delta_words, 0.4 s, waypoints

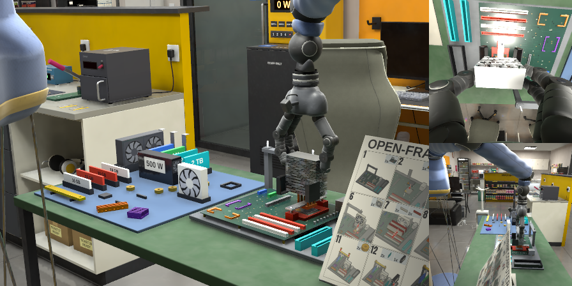R 199 417 1517, 0 100 0, -68 0 73, 87, tips 0 -56 177, 15 53 178, -15 53 178. Base. Camera 577, -1 24 97, 100 4 0

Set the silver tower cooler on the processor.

R down 4 close 16t500515499i500487499m500486499 B500500500
